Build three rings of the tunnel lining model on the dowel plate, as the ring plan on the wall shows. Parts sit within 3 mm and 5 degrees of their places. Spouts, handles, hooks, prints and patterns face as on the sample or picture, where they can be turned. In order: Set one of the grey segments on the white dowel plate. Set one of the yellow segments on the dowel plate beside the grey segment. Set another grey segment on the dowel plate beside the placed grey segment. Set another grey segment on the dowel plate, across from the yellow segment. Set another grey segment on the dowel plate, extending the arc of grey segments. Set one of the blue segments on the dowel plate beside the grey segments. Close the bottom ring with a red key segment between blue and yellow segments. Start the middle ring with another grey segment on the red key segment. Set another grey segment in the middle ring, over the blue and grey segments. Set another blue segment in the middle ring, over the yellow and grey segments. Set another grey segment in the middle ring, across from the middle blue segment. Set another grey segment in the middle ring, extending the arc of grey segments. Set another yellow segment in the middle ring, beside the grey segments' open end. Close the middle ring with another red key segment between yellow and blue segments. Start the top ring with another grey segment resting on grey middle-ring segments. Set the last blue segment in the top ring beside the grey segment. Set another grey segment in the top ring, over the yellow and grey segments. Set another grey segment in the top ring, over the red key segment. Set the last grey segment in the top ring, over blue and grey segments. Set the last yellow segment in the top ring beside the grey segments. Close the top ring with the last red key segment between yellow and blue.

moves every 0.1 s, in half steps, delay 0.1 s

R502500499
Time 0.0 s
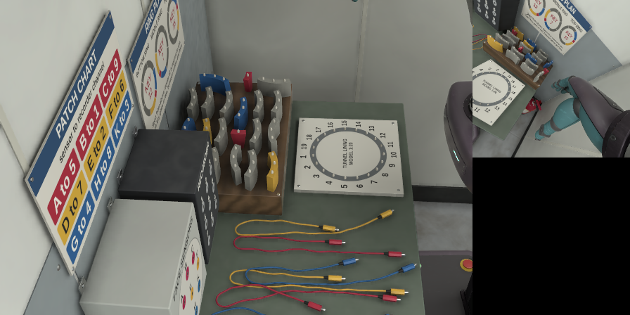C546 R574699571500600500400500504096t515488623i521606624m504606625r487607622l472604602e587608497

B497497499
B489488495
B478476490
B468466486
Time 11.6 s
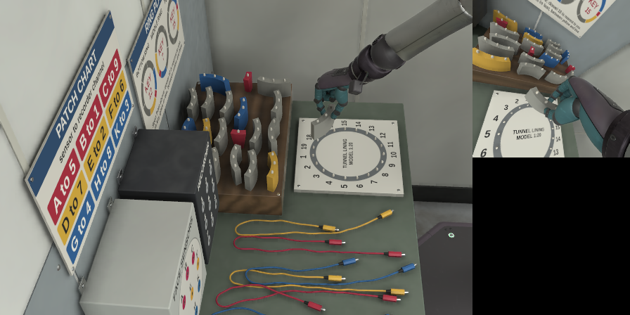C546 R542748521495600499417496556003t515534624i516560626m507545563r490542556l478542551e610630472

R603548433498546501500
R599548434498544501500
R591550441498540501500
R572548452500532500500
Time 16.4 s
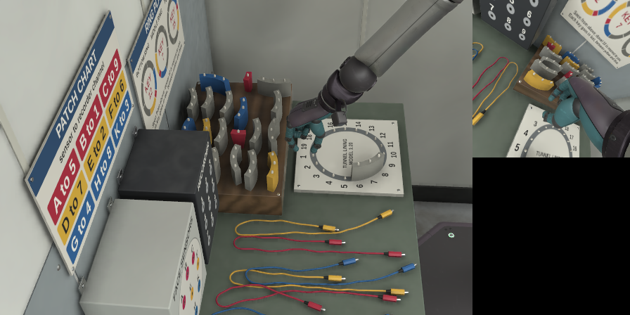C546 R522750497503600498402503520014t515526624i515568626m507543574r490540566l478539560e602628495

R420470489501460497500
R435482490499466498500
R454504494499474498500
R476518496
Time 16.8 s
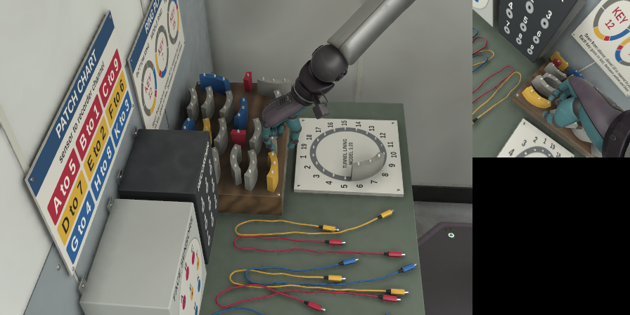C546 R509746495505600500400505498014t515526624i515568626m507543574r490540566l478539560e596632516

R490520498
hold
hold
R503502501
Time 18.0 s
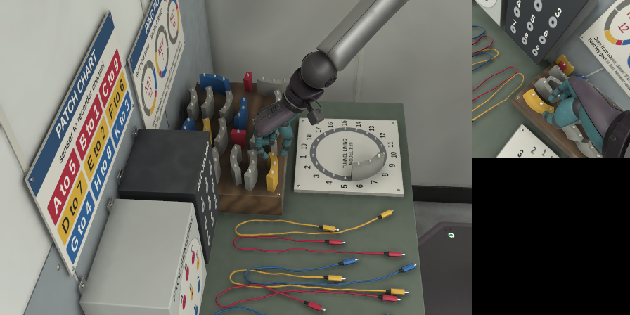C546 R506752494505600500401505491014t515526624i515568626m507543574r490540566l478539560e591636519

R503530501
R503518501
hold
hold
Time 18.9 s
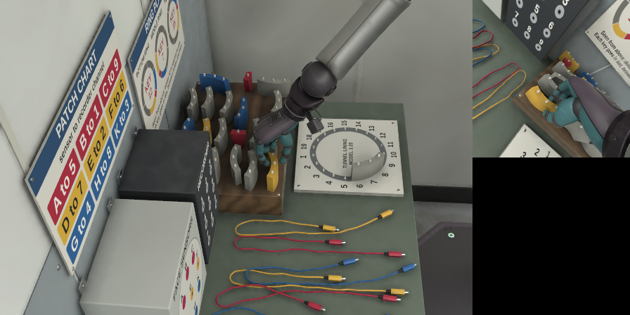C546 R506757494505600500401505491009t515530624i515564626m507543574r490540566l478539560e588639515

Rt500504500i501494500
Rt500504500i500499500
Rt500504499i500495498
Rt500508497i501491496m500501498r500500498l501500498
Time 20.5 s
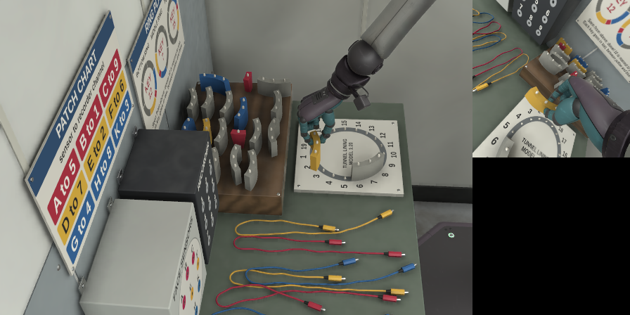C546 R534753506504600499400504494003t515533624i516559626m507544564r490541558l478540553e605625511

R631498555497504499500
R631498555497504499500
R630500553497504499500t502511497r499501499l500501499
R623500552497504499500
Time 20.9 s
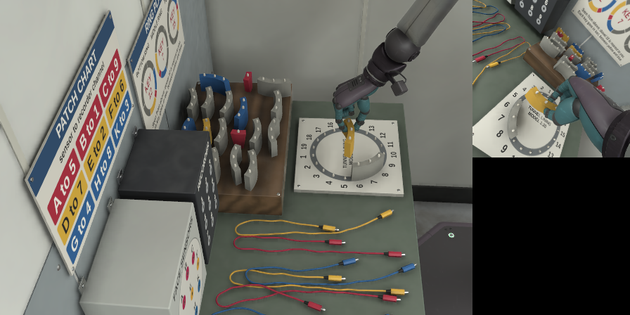C546 R555753515504600497400504497004t515533624i516559626m507545563r490542557l478541552e615620510

R610504545497504499500
R581516533
R550526520499502498500
R525528510
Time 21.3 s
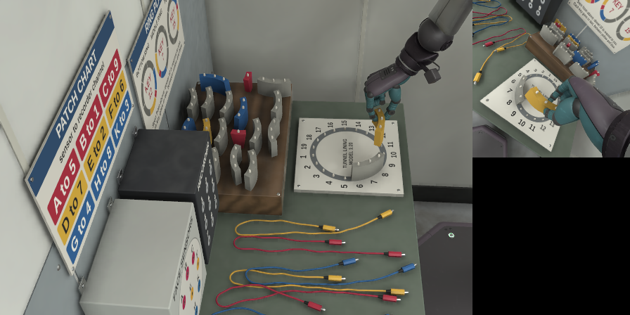C546 R573753523504600496400504499004t515533624i516559626m507545563r490542556l478542551e622618513

R509522504
hold
hold
hold
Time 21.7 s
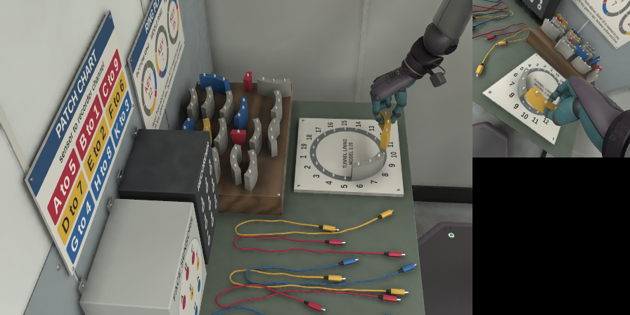C546 R576757524505600496400505499004t515533624i516559626m507545563r490542556l478542551e617620515

hold
R504504503499500503500
R504510503496500506500
R503528501
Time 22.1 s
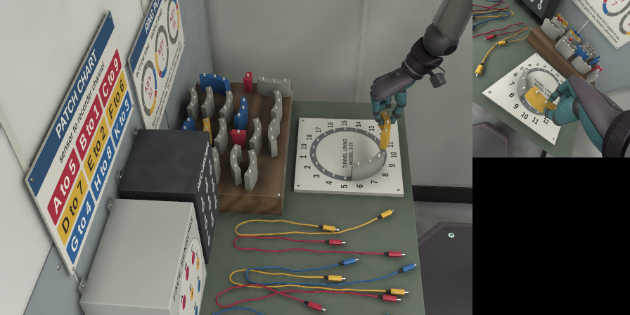C546 R576758524504600496400504499004t516533624i516559626m507545563r490542556l478542551e616620515

R501544497496500506500
R501554493
R501552493
R503544496
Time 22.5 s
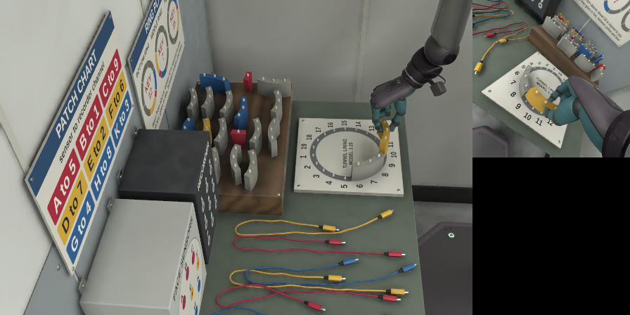C546 R576765523502600494400501499004t516533624i516560626m507545563r490542556l478542551e606625518

R504536498
R503530501
R503526501
R503522501
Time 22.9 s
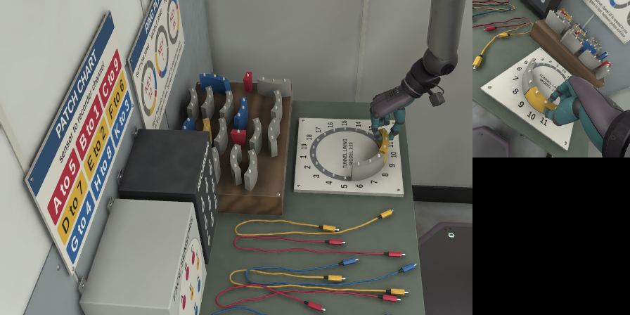C546 R576771523501600494400501499004t516533624i516560626m507545563r490542556l478542551e596632519

R503518501
hold
R503512501
Re487512493
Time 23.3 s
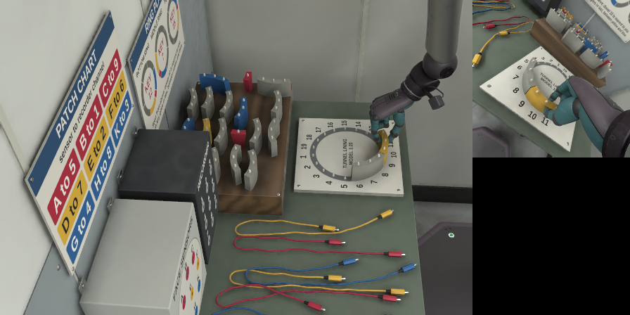C546 R576773523501600494400501499003t516533624i516559625m507545563r490542556l478542551e593635520

hold
hold
hold
hold
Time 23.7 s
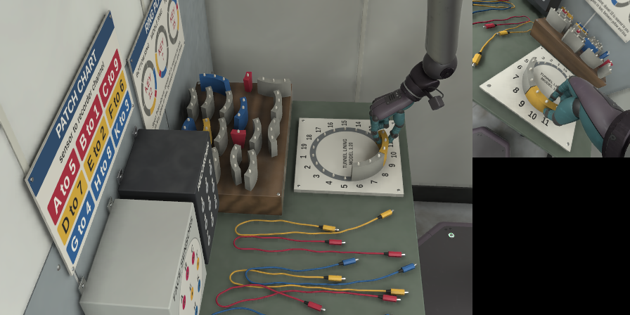C546 R576773523501600494400501499003t516533624i516559625m507545563r490542556l478542551e592636519

R504506500t501505499i501495499
R503504501t499500500i500499500
Rt500498500i500502500
R502500499t500496500i499504500
R504490498t500494500i499507500m500500502r500499502l500499501
R502474499i499506500m500497504r501497503l501498505
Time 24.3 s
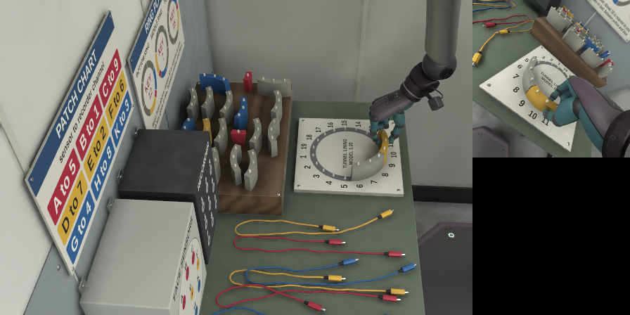C546 R576773523501600494400501499008t516530624i516563626m507545563r490542556l478542551e592636519

R500448500t499497500m500499507r500499506l500499503
R492426502m500500504r500499504l501498505
R465418502503500501500m499501507r500500503l500500503
R434426502505500502500i500499500r500500502
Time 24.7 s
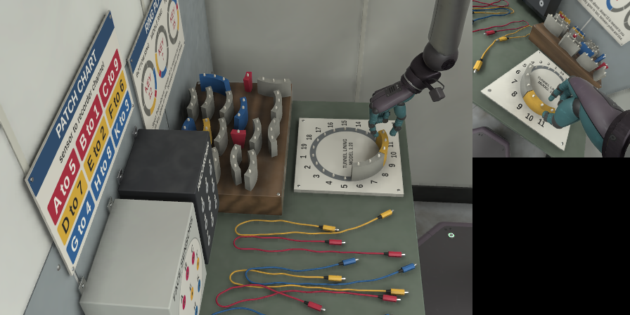C546 R575765523501600494400501499014t515526624i515568626m507543569r490540561l478540556e601629517

R400444501509500504500r500500502l500500502
R377460501512498505500m500500502r500500502
R367472502512500505500r500500502
R364478501510500506500r500500502l501500501
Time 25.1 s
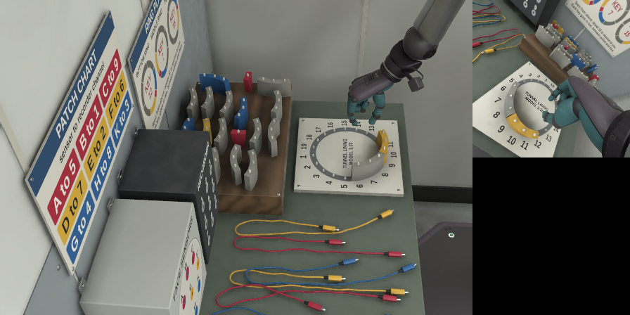C546 R559756524499600499400499498014t515526624i515567626m506543574r490540564l478540558e612622513

R365480503510500506500r500500502
R366478500510500506500
R367478502512500505500l500499501
R367478502511500508500
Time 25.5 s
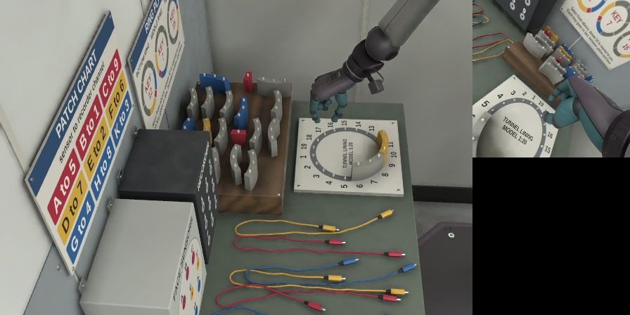C546 R536753524497600504400497498014t515526624i515567626m506543574r490540566l479540559e606625512

R365478503511500508500
R365478503511500508500
R365478503510502506500
R365478503512502505500
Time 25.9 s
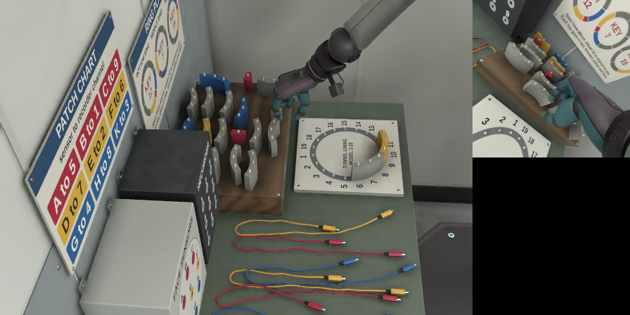C546 R513750525493599511400493498014t515526624i515567626m506543574r490540566l478539560e599629512

R365478503511502508500
R367480502511500508500
R374482503511500508500
R387486503510500506500
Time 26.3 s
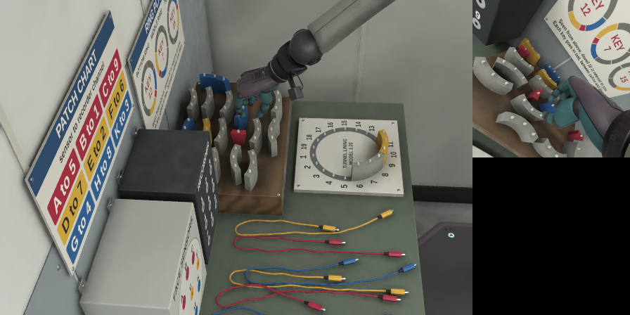C546 R491747525490598517400490498014t515526624i515567626m506543574r490540566l478539560e590637514

R419502503
R450518503
R478524500
R491518500501500502500
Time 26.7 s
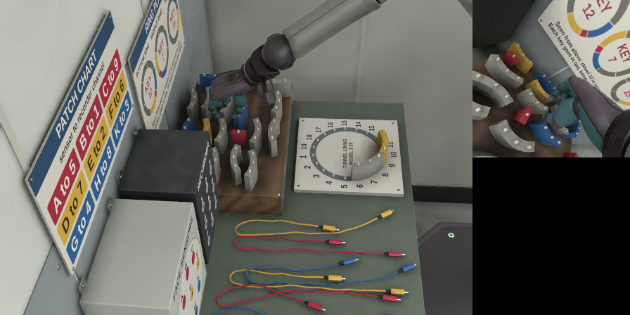C546 R477747526489597520401489498014t515526624i515567626m506543574r490540566l478539560e582646516

hold
R501502502
hold
hold
hold
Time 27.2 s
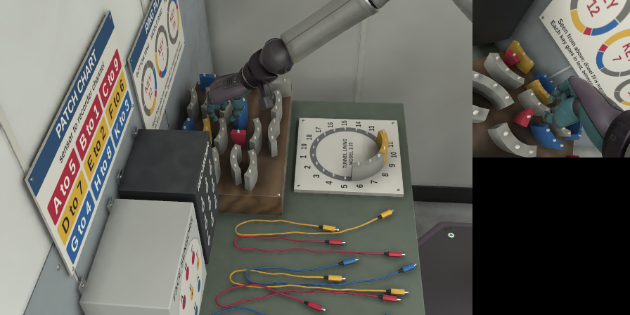C546 R476749526488597520401488498014t515526624i515567626m506543574r490540566l478539560e580648515

R502506499501500502500t500501500i500498500
R500514500t500505499i500494498m500500499r500500499l501500499
R500528500t500501500i500498500m500501500r500501500
R501538502t500504499i500495499r500500499
R503538501t501507498i501493498m500500497r500500497l500501498
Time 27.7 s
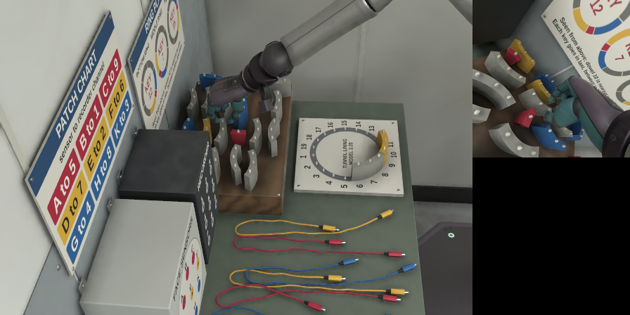C546 R476751525487597521401488498009t515529624i515563625m506543574r490540566l479539559e579649513

R503530501t500500501i500502500m500500501r500500501l500500501
R503518501m500500501r500500501l500500501
Rt499496501i499505501
Rt500499500
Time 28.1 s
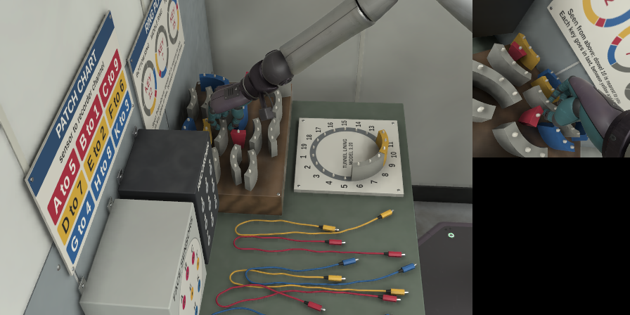C546 R476757525487597521401488498009t515530624i516564625m506544574r490540566l479539559e577652510

hold
Ri500500501
Ri500499500
Rt500505500i501495500
Ri501493500
Rt500505500
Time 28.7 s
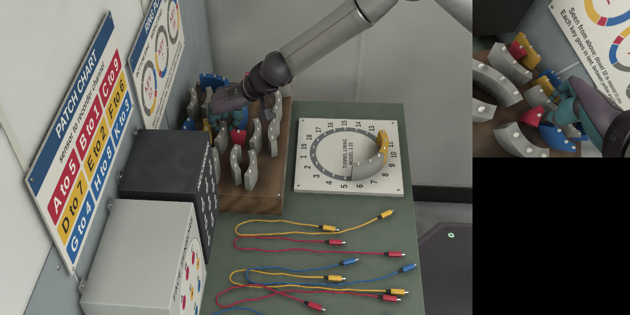C546 R476757525487597521401487498007t515531624i516563626m506544574r490540566l479539560e576652510

Rt500505500i500499500
Rt500504499i500495498
Rt501508498i501491497m500500497r500500498l500500498
Rt501510496i502486495r500500497
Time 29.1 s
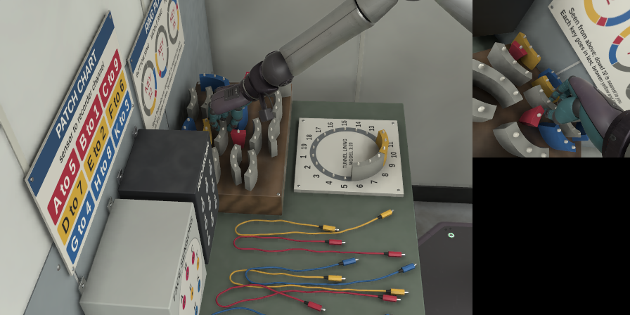C546 R476757525487597521401487498004t515533625i515561626m506544574r490540566l479539560e576652510

Rt501511496i502488496m500500497l501500497
R503492501t501512496i502487496m500500497r500500497
R503480501m500500497r500500497l501501497
R503458501m500500497
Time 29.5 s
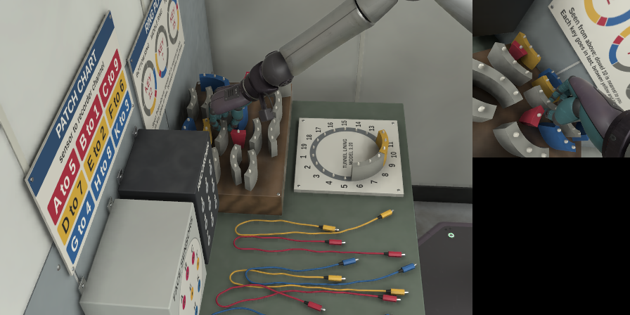C546 R476757525487597521401488498003t515533624i516559625m506544570r490540562l479539556e576652510

R504430500500502500500i502488496m500500497r500500497l500500498e527464527
R514414497500510500500m500500497l500500498e535452507
R529416492500524500500m500500497r500501497l500500498e540446464
R545432482498536501500e540452424
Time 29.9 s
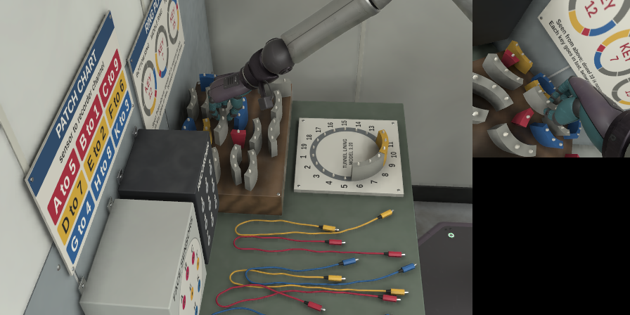C546 R477747525488597521401488501003t515533624i516559625m507544566r490540559l479540553e580647512

R554450479498544501500m500500497l500501498
R557464480498548501500
R558472482498550501500m500501498r499501499
R558476482500550500500
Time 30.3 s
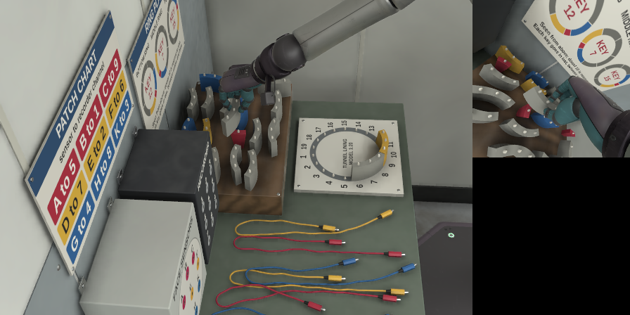C546 R485739522493597522404487525004t515533624i516559625m507545563r490541557l479541551e587639499

R560480481500550500500
R560484481500550500500r500501499l500501500
R560488481500550500500
R558492482498550501500
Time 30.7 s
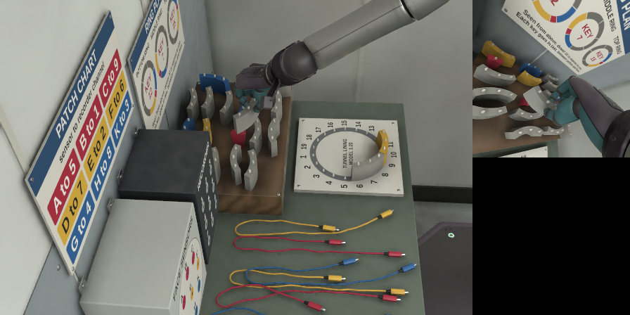C546 R495736519499597523415487551004t515533624i516559625m507545563r490542556l478541551e592637486

R558494482498550501500
R560498481500550500500
R560502481500550500500
R560504481500550500500
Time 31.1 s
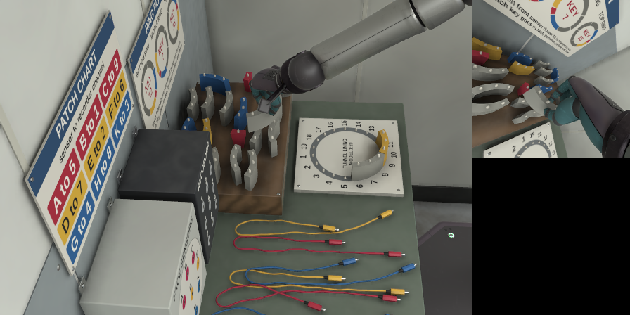C546 R505735515505597522433487573004t515533624i516559625m507545563r490542556l478542551e595637478

R559508484500550500500
R559510484500550500500
R559514484498550501500
R560516481498550501500
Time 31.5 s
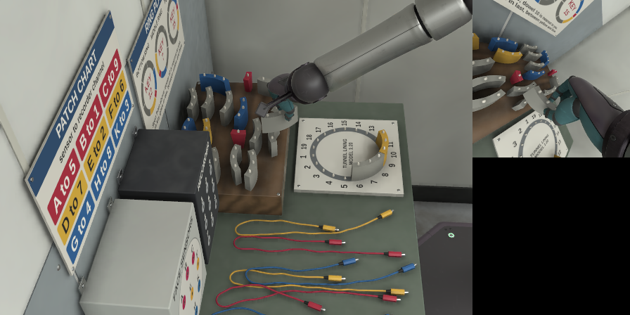C546 R514737512510598519456487589004t515533624i516559625m507545563r490542556l478542551e597639473

R560520481498550501500
R561522483500550500500
R559524484500548500500e489516488
R559528484500548500500
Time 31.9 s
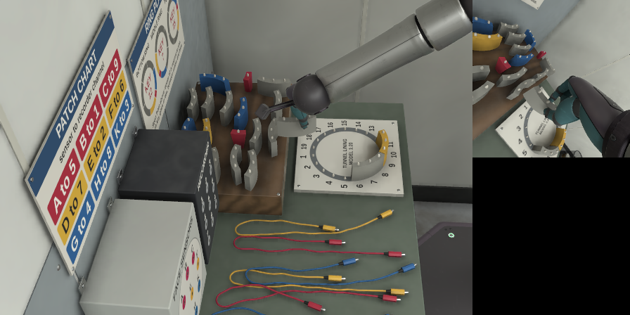C546 R524740509514598515483487598004t515533624i516559625m507545563r490542556l478542551e596641469

R559532484500550500500
R559536484500550500500
R560536481499550503500
R558538482499548503500
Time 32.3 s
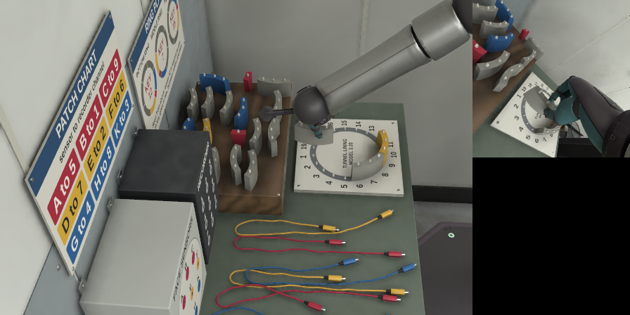C546 R534746505518598511511487599004t515533624i516559625m507545563r490542556l478542551e595644467

R556538483500546500500
R547542487500538500500
R532544493500526500500
R519540497500514500500
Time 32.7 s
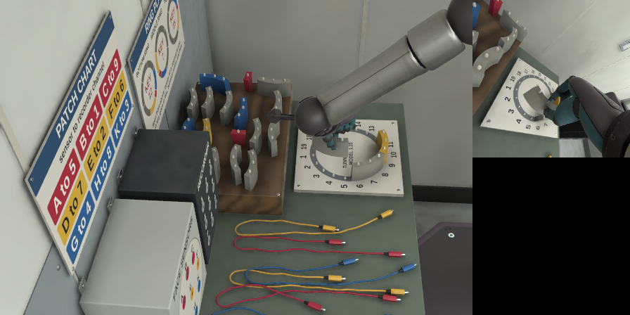C546 R542753502519598506535487593004t515533624i516559625m507545563r490542556l478542551e592647465

R509530500
R505518502
hold
hold
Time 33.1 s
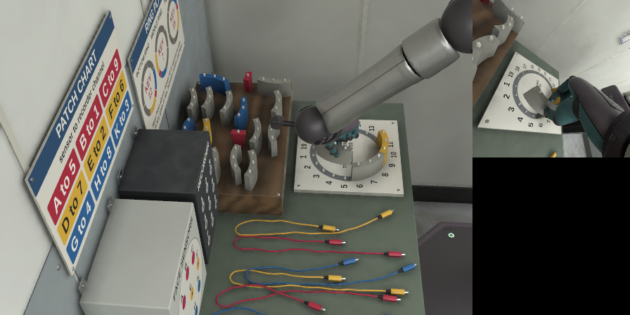C546 R544758502519598506539487591004t515533624i516559625m507545563r490542556l478542551e590651464

hold
R501498502
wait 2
R502500504497500504500
R503504505498500505500
R506522504497500508500
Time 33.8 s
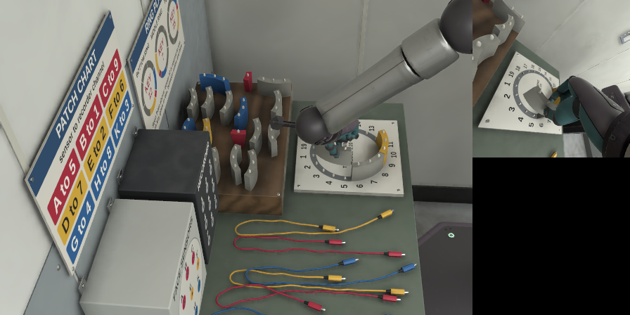C546 R544758502519598505539488591004t515533624i516559625m507545563r490542556l478542551e590651465

R507542501
R510552497
R508550498
R506542499
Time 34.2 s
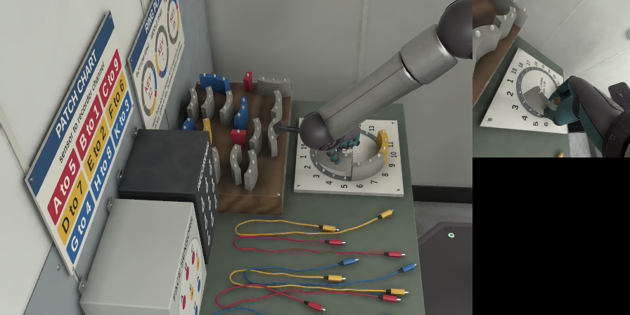C546 R544765502516599504539490591004t515533624i516559625m507545563r490542556l478542551e589653464

R504534500
R503528501
R501524502
R501522502
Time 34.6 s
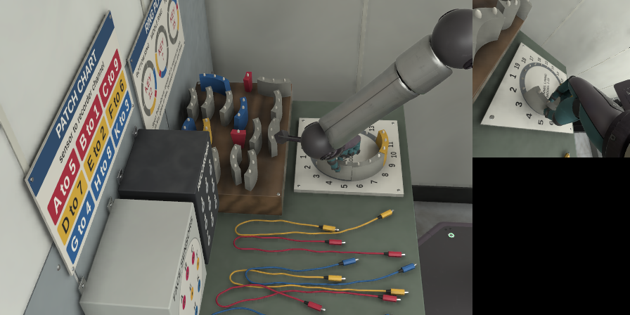C546 R545771502516599504539490591004t515533624i516559625m507545563r490542556l478542551e587657462

R502518499
R502514499
hold
hold
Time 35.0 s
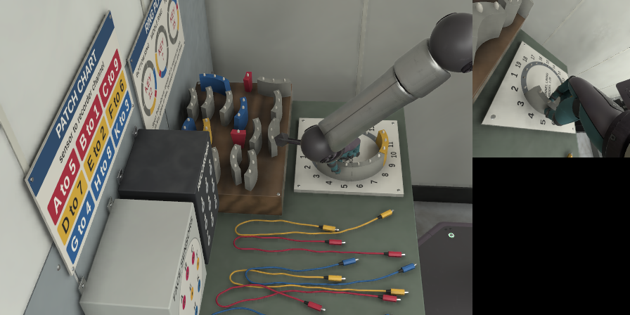C546 R545773502516599505539489591003t514534624i516560626m507545563r490542556l478542551e586658462

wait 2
R503506501t502505499i501494498
R503504501t501500500i500499500
Rt500498500i500502500
R503500501t500496500i500504500
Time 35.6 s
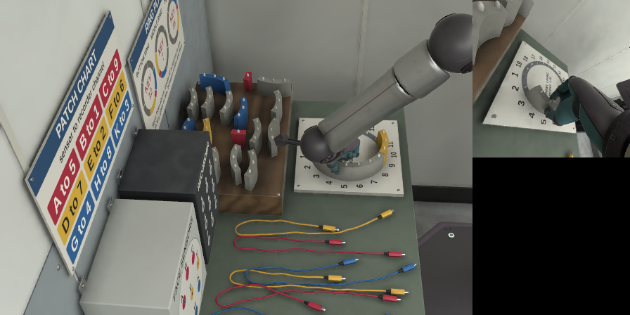C546 R544773502516599504539490591004t514534624i515562626m507545563r490542556l478542551e586659462

R504486500t500493500i499506499m500500502r500499502l500499501
R503472501t501493500m500498506r500497503l500500503
R494454501501492502500t501496501i500503500m500499504r500499506l500499503
R481444503501482502500m500499507r500499504l501498506
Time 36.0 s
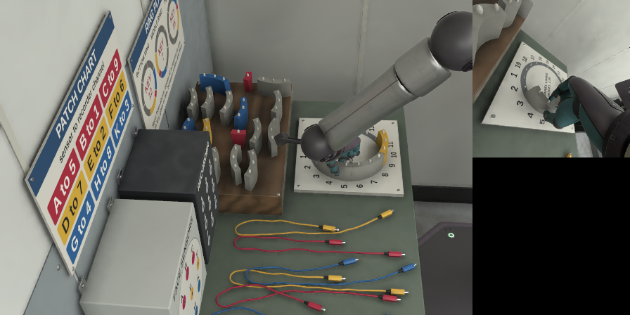C546 R545771502516599504539490591014t514527624i515567625m507544566r490540559l478541553e586658462

R467446501499470503500i500499500r500500503
R453454501499460503500i500499500m499500505r500500502l500500503
R446462500500454504500r500500502l500500502
R444468499500450504500m500500502r500500502e514478506
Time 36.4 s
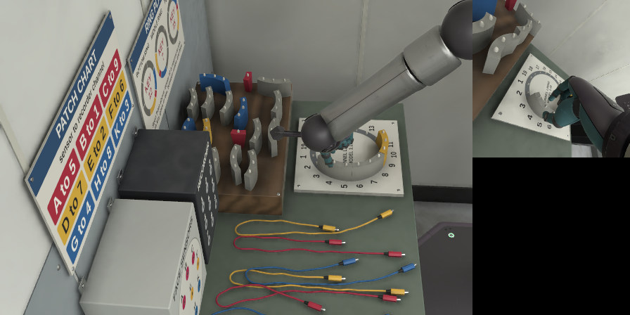C546 R539763502514599507523490597014t514526625i515568625m506544572r490540563l478540558e590652462

R445470501498450505500r500500502e513476509
R445470501497448504500r500500502
R443472502497450504500m500500501
R442472500497450504500
